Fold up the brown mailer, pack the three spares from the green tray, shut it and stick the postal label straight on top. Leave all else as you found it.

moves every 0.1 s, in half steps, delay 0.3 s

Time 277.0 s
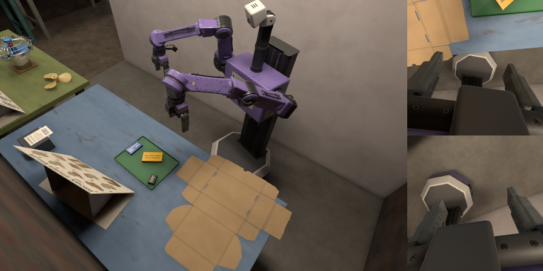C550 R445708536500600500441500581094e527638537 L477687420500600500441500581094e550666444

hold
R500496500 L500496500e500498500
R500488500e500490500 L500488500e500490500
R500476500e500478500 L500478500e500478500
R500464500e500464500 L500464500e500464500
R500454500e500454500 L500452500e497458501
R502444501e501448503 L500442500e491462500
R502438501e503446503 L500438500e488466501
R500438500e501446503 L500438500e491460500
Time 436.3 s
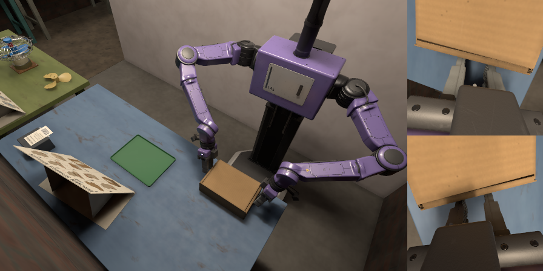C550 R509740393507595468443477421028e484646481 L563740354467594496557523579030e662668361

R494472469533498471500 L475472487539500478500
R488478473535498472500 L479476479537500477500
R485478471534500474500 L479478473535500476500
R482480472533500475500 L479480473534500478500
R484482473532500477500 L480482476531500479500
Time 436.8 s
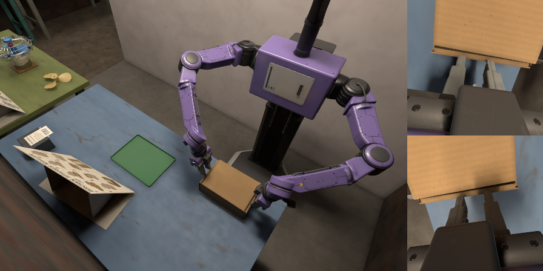C550 R507733387527596494442511419028e490648468 L558733350486596523558489581030e645666360

R490488482522500486500 L488486483522500486500
R497494492510500493500
hold
hold
R500498500
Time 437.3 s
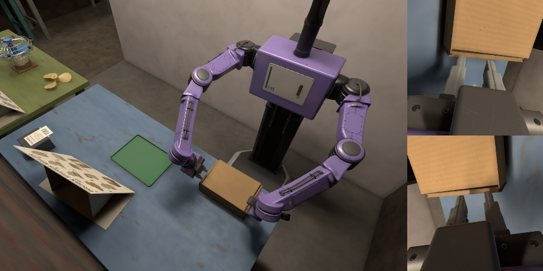C550 R503730382541590513445536424028e500655453 L554730346499590543555464576030e626665365

hold
hold
hold
R506490507497522497510 L505490509503478503509
R511482514494544493519e447476564 L508482517506456507517e580500475
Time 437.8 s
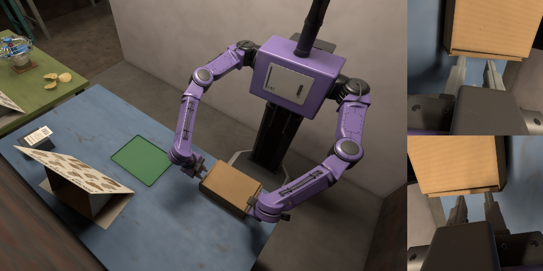C550 R503730382541590513445535424028e500655453 L555730346499590543555465576030e626665365

R512474521493560490500e432468588 L512474521507440510500e610498471
R514472522492564490509e438470593 L513472524506436511509e609500477
R515472520492564490500 L512474523508436512500
R516478518492564488509 L512478523508436512509
R519484517492564488500 L508482526508436512500
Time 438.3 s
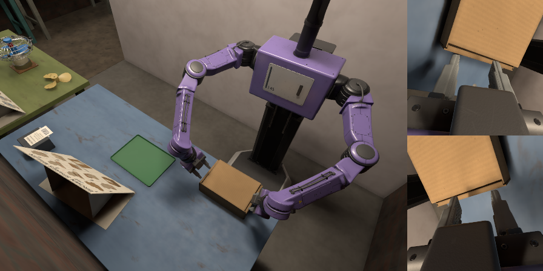C550 R505726385546589495426535443056e491650466 L556726349481589542530465588056e642664360

R521490516492564490509 L507488527508436510510
R527498517492564490500 L503500532508436510500
R533506515492562490510e489478554 L503508537508436510509e569500512
R537514515492562490500e494472537 L502514540506436511500e560504512
R538516513493562490510e504456515 L500516539506438511510
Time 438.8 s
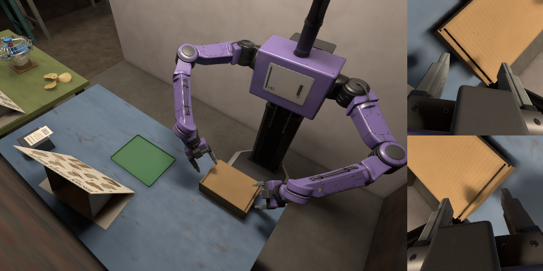C550 R510723389543584466410539484074e484644484 L558723354455584530487460591075e663662360

R536514512493556490500e518430489 L500516535506444511500
R535514509493548490500 L501514531507452510500
R527516508494540493500 L501516527505460509500
R516530503495526496500 L495530520504474506500
R508542497498514499500 L492546514
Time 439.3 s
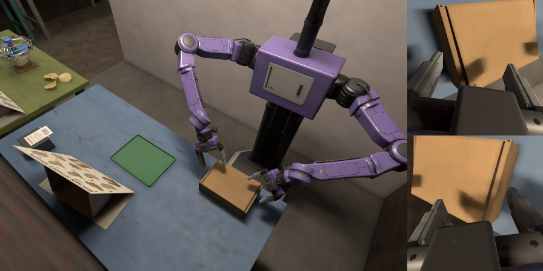C550 R518727391528579445414546522094e486631485 L558726363439579509451454574094e673663362

R510540492 L487540509
R511526490 L482524510
R516510490 L483510514
R516500490 L486502511
R511494490503500497500 L489496506503500497500
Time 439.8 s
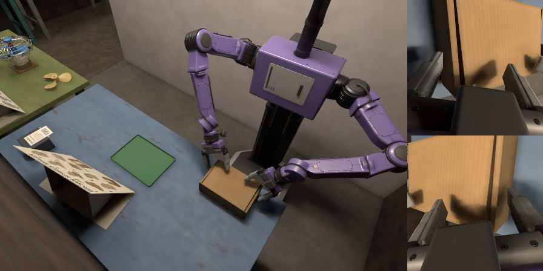C550 R522734391523577441419548532094e498621467 L556734366436577503444451567094e671666362

R508490486508498493500 L487490499510500493500
R501478478517498486500e417580576 L483478490518500489500
R490470474522498481500e417598581 L477468487526500486500
R489470480517500481500e442580559 L477470492522502490500
R496482489508498488500e471550531
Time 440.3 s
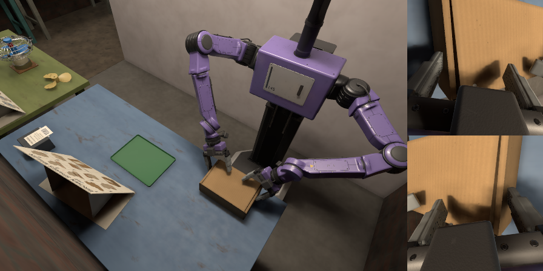C550 R523733389524580446420548535094e494625470 L555733366441580505440452564094e667664361

Re488522512 L493492506
L497494507503502503500
hold
hold
R499488484509500489500 L485486495515502496500
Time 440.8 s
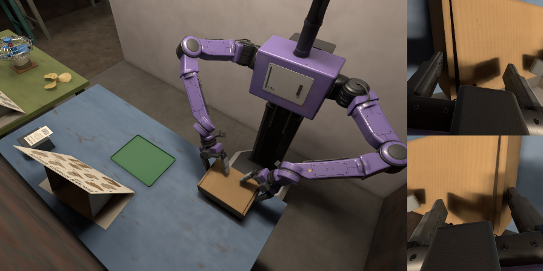C550 R521730387530583453423550540094e488634478 L553730364446583512437450560094e664662360

R493476473522500481500 L477476483526502486500
R486468463529500474500 L470466473535500481500
R484468462530498472500 L469468473538500480500
R482470461531500470500 L467470472538500480500e425504501
R482472461532500473500 L467472472538502480500
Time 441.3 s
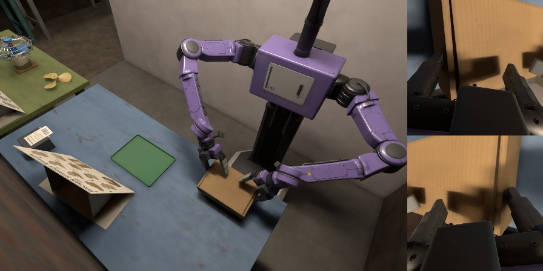C550 R519727383536586463427550546094e487638476 L551727361453586522433449554094e657660359

R481476459532500473500 L467476472538502480500
R482480457530500472500 L466478469537500482500
R483486459528500473500 L467484472533500484500
R486488463524500476500 L470488475529500485500
R492490470520500480500 L474490484525500489500
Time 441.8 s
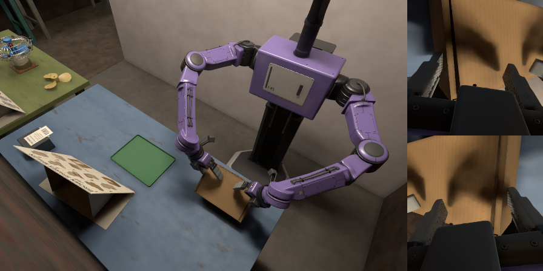C550 R513722375552584486437549560094e494646461 L545722352470584546423450540094e637661361

L483492494
R506498492501502492500 L488494503508498501500
hold
hold
R507496494
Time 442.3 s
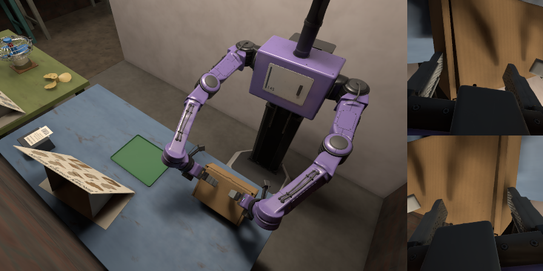C550 R509721370561579499442546567094e508658447 L541721347478579558418453533094e617663369

hold
hold
hold
hold
R514500504490502502500 L497498516496500509500
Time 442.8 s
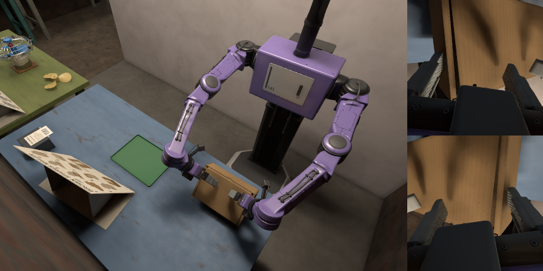C550 R509721370562579498442547567094e508658447 L541721348478579557418453533094e617663369

R520504514481502507500 L504500526486500516500
R529504524473502512500 L512502536479500521500
R533504533468502516500 L518502543475498526500
R534508535466500517500 L519508546472500527500e615492473
R534512535465500519500 L519512546471500526500e602498483
R533516535465500519500 L519514546471500526500e592502491
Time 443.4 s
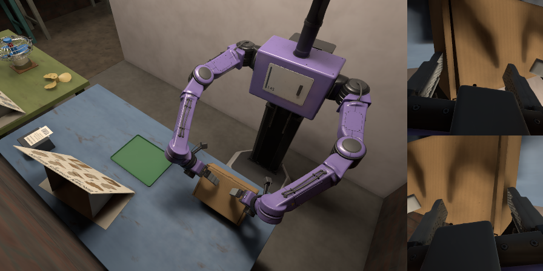C550 R512722373555583490439549562094e496647459 L543722351473583549422451538094e634660361

R533518533465500519500e470474566 L518518543470500528500e582502498
R532520532463500518500 L518520543470500528500e574506501
R532522530463500518500 L517524541470500528500
R531526529462500520500 L517526541470502528500
R532528526464498521500 L516528538470502528500
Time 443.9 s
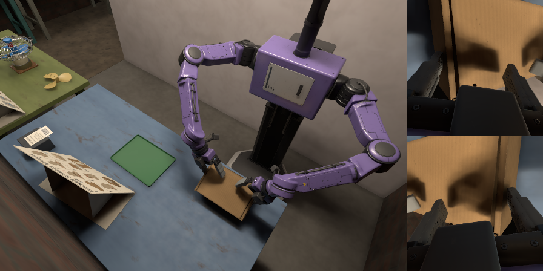C550 R517726382539586468429551549094e488638474 L549726359457586527431449552094e655659359

R531528523468498518500 L512528536471502526500
R527524519475498513500 L509524528479502521500
R512516517481498507500 L508516521486502516500
R498508514488498503500 L512508508
R487504514e495500506 L513504499499500502500
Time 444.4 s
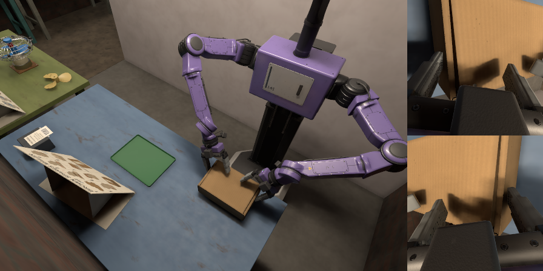C550 R522733388524581446420548535094e496623469 L554733365441581505440453565094e666661360

R488502512e488504512 L506504496506496487500
Re491504511 L499504497507494475500
L500508500509492467500
L504514502507492466500
L505518502506494472500
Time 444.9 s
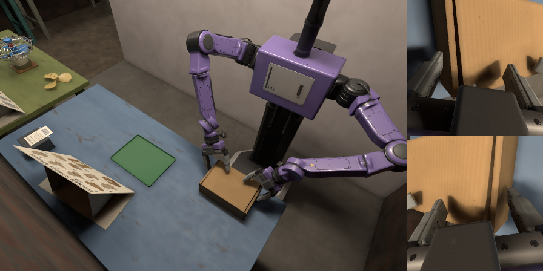C550 R521734391523577441418548531094e499620467 L556734366441581502440454565094e666661360

L504518502503496479500
hold
L500506500501500494500
L500502500
hold
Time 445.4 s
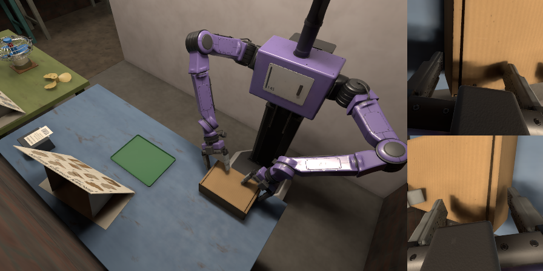C550 R522734391523577441418548531094e499621467 L557738366459591503428466561094e657658359

hold
L501506498
L499512497
L499516497
L499512497
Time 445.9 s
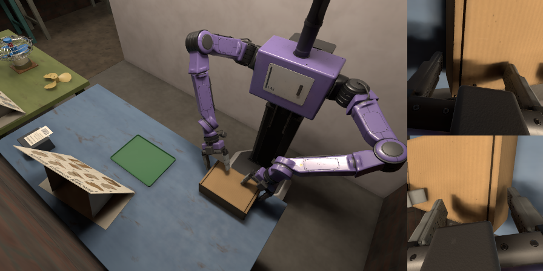C550 R522734391523577441418548531094e499621467 L557738366461592504428466561094e657658359

hold
hold
R495482502 L501480498e504494500
R493460506503500499488 L504450502499500497488e513482499
R501432522510502502500 L517422512498500495500e522462499
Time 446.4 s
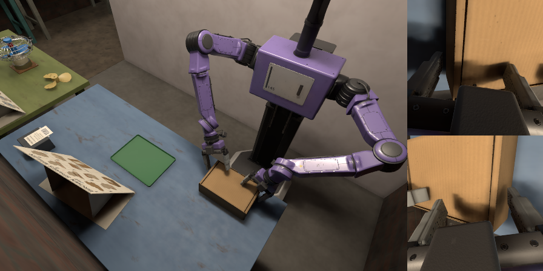C550 R522734391523577441418548531094e499621467 L557739366460592505428466560094e657659359

R516418547519504506475 L538416528497500488484e527454499
R527424571530506511500 L560426543498500481500
R533446587540506514487e551418538 L578442551497498477487
R530472597544508514500e550436531 L587460555499498473500
R528484603546508514487e549448522 L587470559498498471487
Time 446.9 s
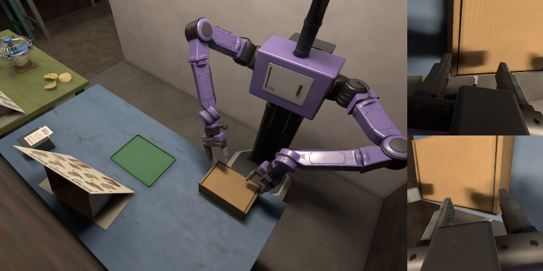C550 R523720398519583448418542538069e501608477 L562725370466594503426471561069e662651359

R527490605546508514500e551452512 L588474562499498469500
R526490606548508515487e549460507 L590476563499496469487
R529490605548508515500e548466504 L593476562499498469500
R527490600544508515500e545472503 L588476558498498471500
R519494570531506510500e531482499 L561484541
